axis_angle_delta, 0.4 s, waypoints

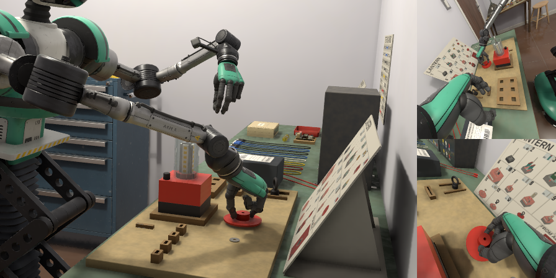R 615 -60 42, -13 24 -96, 87 49 0, 15, tips 16 25 123, 16 67 124, 6 43 71, -10 40 63, -21 39 57. L 467 283 236, -15 -8 -99, -45 89 0, 44, tips 15 -17 124, 24 -76 126, 6 -77 125, -10 -40 66, -21 -39 60. Base. Camera 800 -1215 438, -23 95 -19, 97 24 4

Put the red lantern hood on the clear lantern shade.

right position: 0.0 0.0 1.0; rotation: 0.68 -0.71 -0.17 0.1; gripper: 0.0; thumb: 0.0 0.9 -0.2; index: 0.1 -0.9 -0.2; middle: 0.0 0.0 -0.5; ring: 0.0 0.0 -0.5; little: 0.0 0.0 -0.4
left position: 0.0 -0.1 0.0; rotation: 0.04 -0.02 -1.00 0.5; gripper: 4.3; thumb: 0.0 0.0 0.0; index: 0.0 0.1 -0.1; ring: 0.0 0.0 0.0; little: 0.0 0.0 0.0
base: 0.0 0.1 0.0
